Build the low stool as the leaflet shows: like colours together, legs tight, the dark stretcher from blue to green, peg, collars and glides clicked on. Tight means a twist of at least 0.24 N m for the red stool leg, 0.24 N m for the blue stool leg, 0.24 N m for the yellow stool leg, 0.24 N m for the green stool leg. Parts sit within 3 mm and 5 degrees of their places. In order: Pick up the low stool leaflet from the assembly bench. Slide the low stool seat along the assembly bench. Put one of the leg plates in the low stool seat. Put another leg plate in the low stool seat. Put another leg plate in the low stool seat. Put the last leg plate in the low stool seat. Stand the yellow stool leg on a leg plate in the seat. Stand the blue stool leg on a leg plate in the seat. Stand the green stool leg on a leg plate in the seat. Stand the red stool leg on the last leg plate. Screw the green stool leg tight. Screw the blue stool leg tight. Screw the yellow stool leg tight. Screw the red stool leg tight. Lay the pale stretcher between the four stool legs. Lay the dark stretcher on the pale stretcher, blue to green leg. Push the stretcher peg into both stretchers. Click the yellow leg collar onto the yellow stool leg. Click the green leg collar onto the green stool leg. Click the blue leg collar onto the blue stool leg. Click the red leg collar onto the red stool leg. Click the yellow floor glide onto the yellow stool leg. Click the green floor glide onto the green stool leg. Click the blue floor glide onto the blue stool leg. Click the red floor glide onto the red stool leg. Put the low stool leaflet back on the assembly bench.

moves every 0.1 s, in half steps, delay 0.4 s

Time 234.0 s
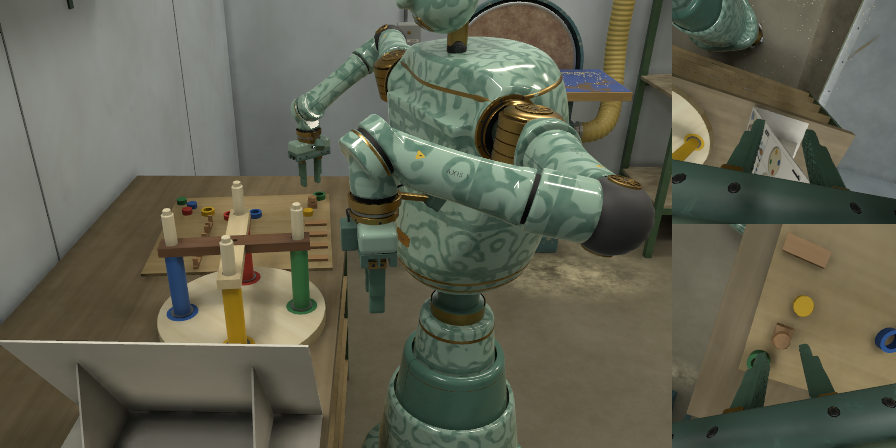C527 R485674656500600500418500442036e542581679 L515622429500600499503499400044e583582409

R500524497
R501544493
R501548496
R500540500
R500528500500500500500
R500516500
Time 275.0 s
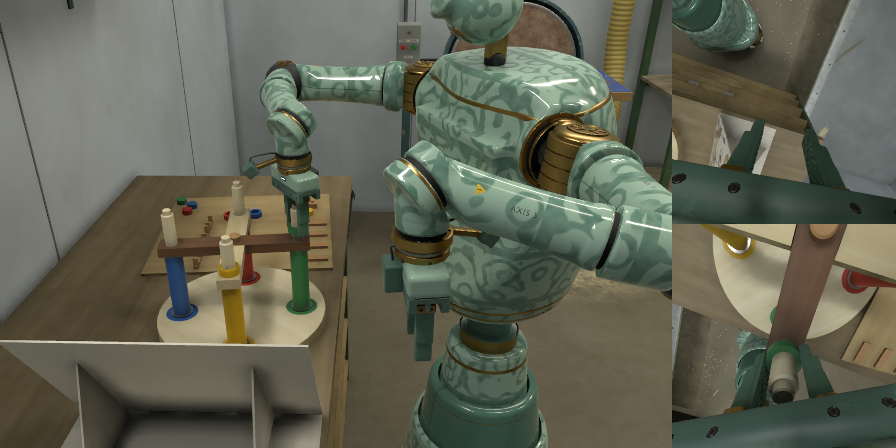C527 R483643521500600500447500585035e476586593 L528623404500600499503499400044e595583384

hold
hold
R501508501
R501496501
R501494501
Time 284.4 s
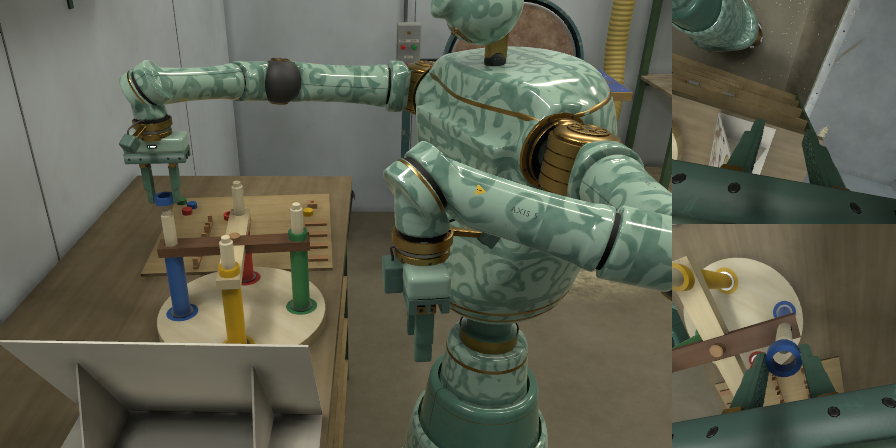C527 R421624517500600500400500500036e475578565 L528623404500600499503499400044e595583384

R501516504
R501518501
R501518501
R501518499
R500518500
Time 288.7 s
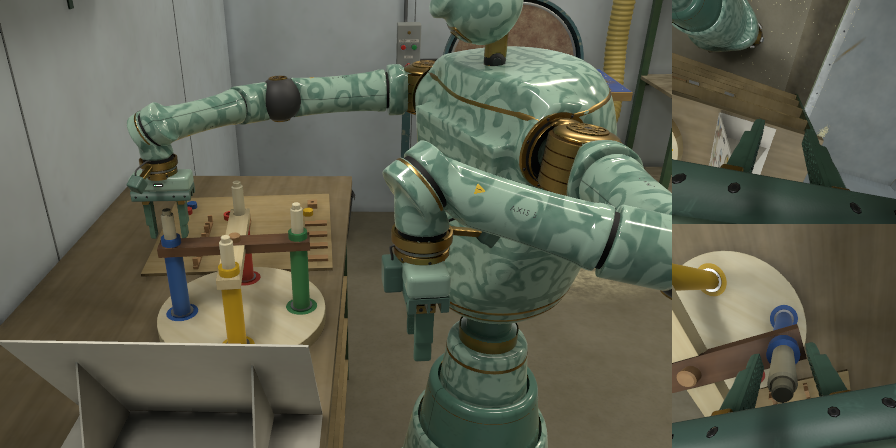C527 R421642517500600499400500500050e474587567 L527623404500600499503499400044e595583384

R506534598500518500500
R509546612499520499500
R510550613500520497500
R510554616501522499500e525520599
R509552615500522500500
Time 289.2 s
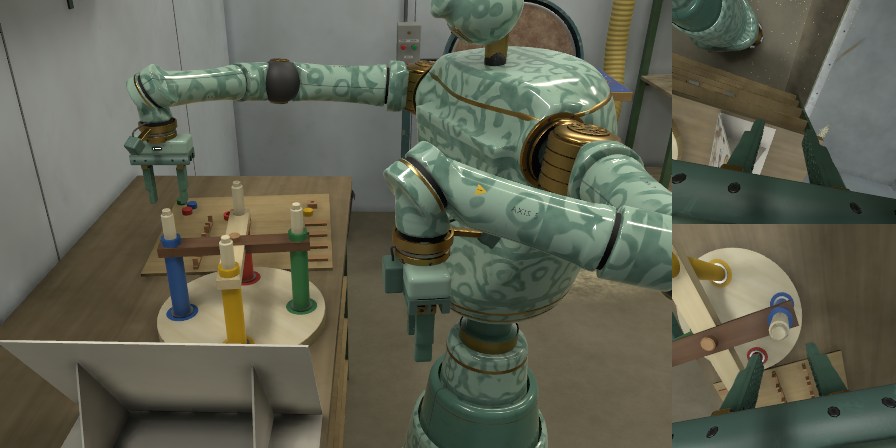C527 R421627526500600500400500505050e474581576 L528623404500600500503500400044e595583384

R509552617500522500500
R509552617501522499500
R509550615501520499500
R509552615500520500500
R507552613500520500500
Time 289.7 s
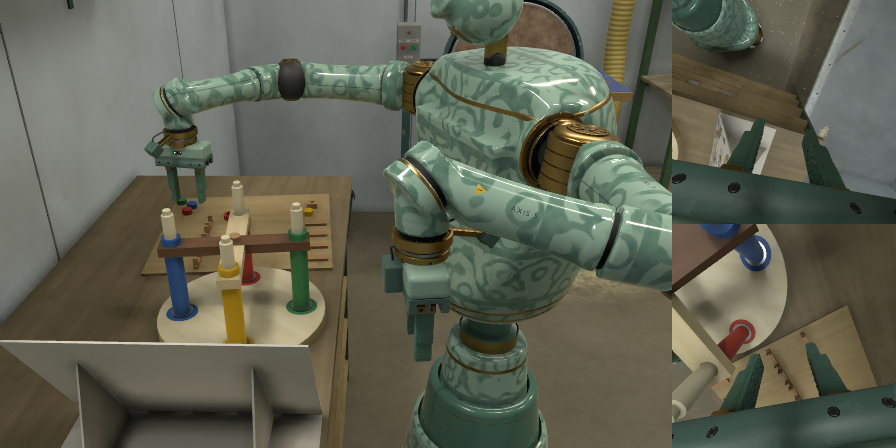C527 R423641557500600499403500525050e479587605 L528623404500600500503500400044e595583384

R507552616500522500500
R509552615500522500500
R510552616500522500500
R509550615501522501500
R507550616501520501500
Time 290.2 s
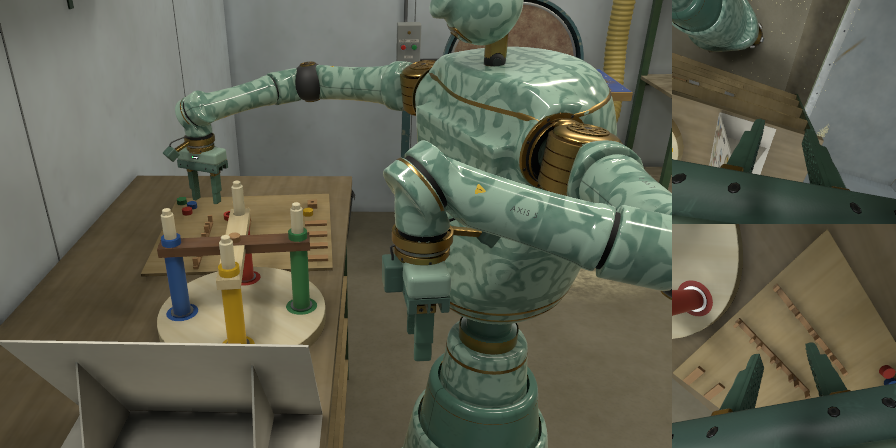C527 R425654586500600500410500543050e490593623 L528622404500600500503500400044e595583384

R507548610501520501500
R508544602503520500500
R505534576500514500500e494510491
R502522548500508500500
R500508523501504501500
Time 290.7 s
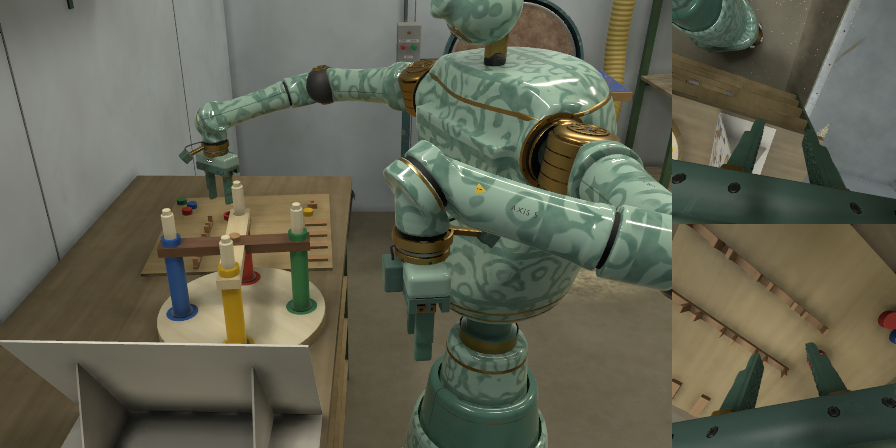C527 R427669618500600499420500560050e497597631 L528622404500600499503499400044e595583384

R501502504
hold
hold
R499522499
R497546497
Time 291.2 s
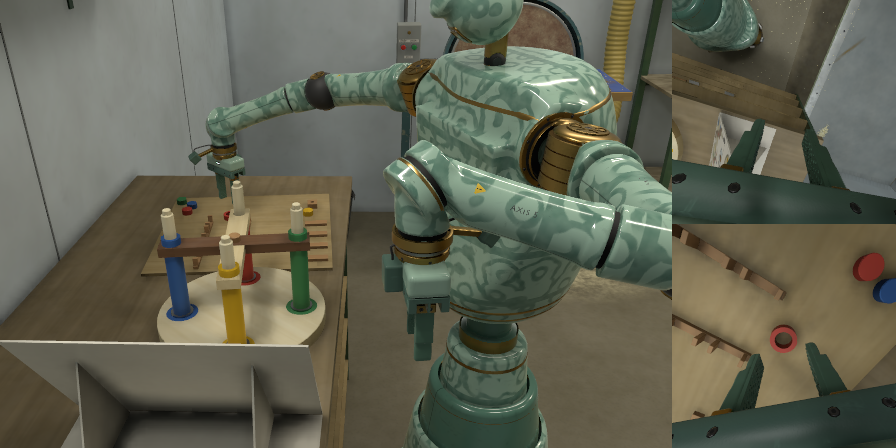C527 R429679639500600499429501570050e497600629 L528622404500600499503499400044e595583384

R497550497
R500540500
R501528501
R500518500501500501500
R500508500
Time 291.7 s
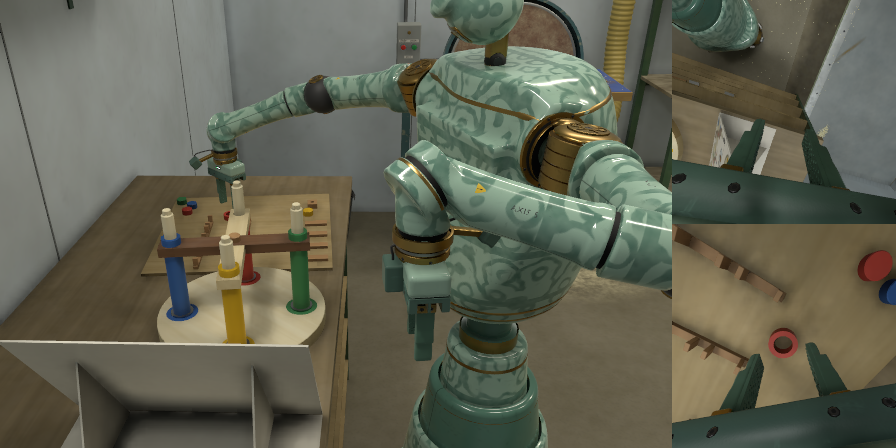C527 R429684639500600500429500570050e495603627 L528622404500600499503499400044e595583384

R500502500500500500460
R500500500500500500460
R500500500500500500463
hold
R501496501
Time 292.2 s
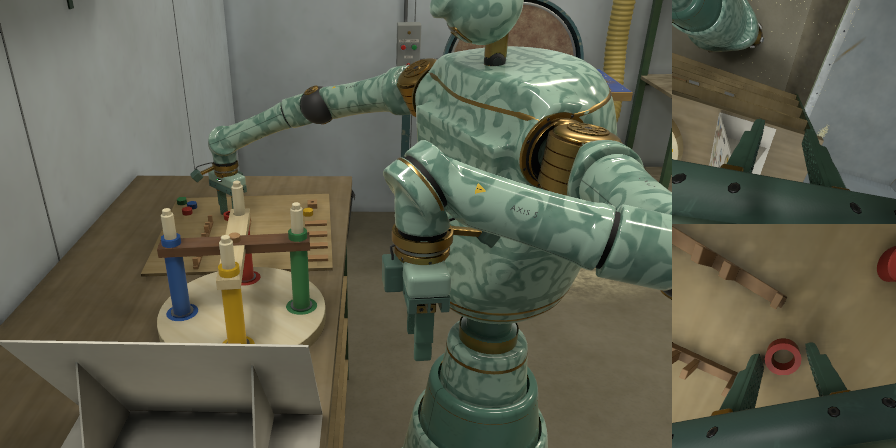C527 R428691639500600500429500570050e494608623 L528622404500600499503499400044e595583384

R501486501
R500472500
R501460499
R503454494
R509452469
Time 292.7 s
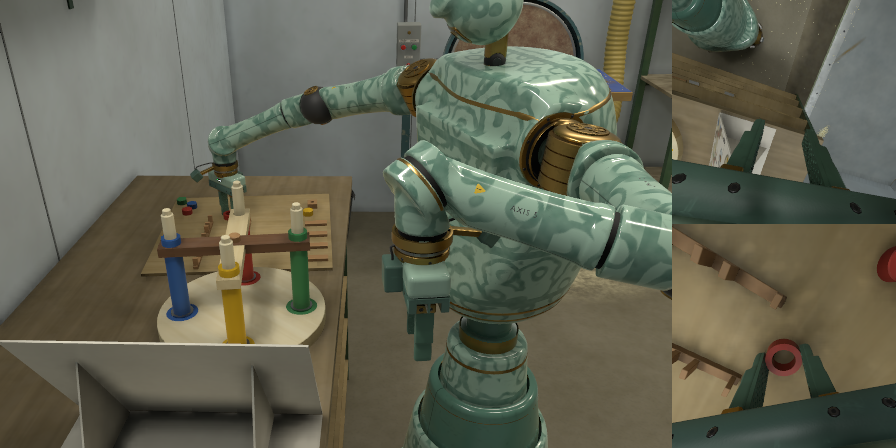C527 R428691639500600500429500570037e493608623 L528623404500600499503499400044e595583384

R516450439
R522440417
R525430400
R526426393
R526424393
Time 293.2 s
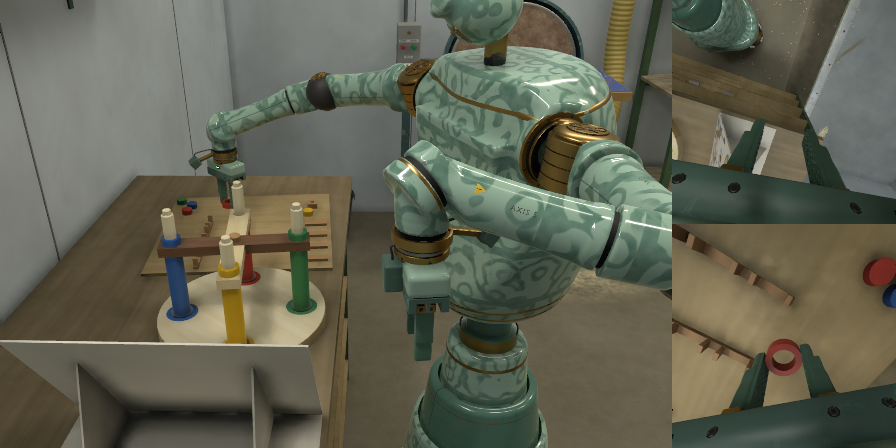C527 R429681636500600500429499570037e497601630 L528622404500600499503499400044e595583384

R525426394497502497500e493476496
R528426391e482476487
R528426391
R527426390
R525424391
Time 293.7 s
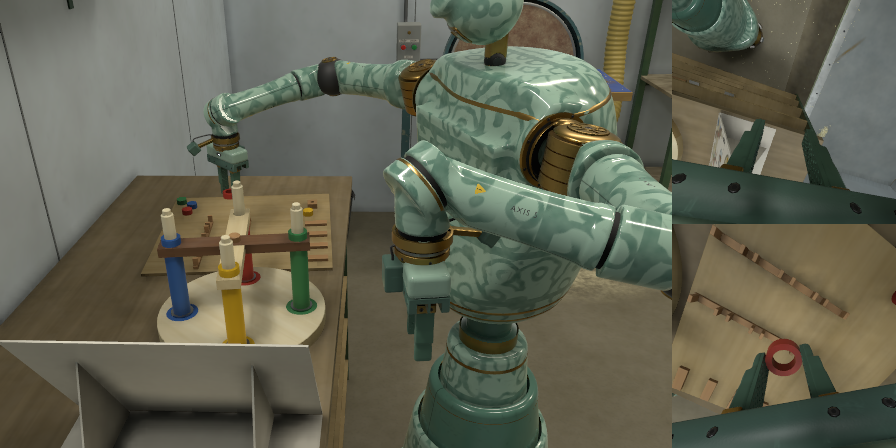C527 R436660607499600501429499571037e502593636 L528623404500600499503499400044e595583384

R526424393
R526426393
R525428394
R525438403
R521454418
